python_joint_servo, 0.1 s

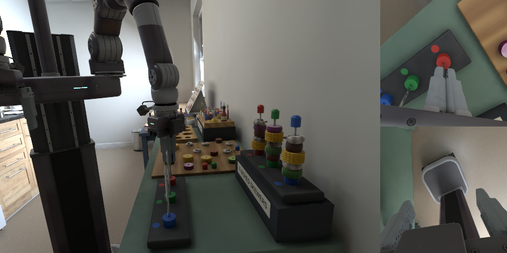R joints -17 12 26 127 0 15 32, 308 -114 231, 0 0 -100, -26 -97 0, 94. L joints 6 35 46 79 1 21 5, 435 230 102, -1 0 -100, -21 98 0, 5. Torso joints 885. Base. Camera 921 -23 317, -81 55 -23, 57 82 -4
right.servo_j([-0.290, 0.204, 0.460, 2.223, 0.001, 0.254, 0.550])
right.gripper.move(0.094)
left.servo_j([0.111, 0.613, 0.805, 1.371, 0.010, 0.361, 0.090])
left.gripper.move(0.005)
torso.move(0.885)
base.move(0.000, 0.000, 0.000)

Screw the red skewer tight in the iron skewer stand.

right.servo_j([-0.290, 0.206, 0.460, 2.220, 0.001, 0.255, 0.550])
left.servo_j([0.115, 0.625, 0.795, 1.356, 0.019, 0.379, -0.428])
left.gripper.move(0.000)
base.move(0.000, 0.000, -0.001)
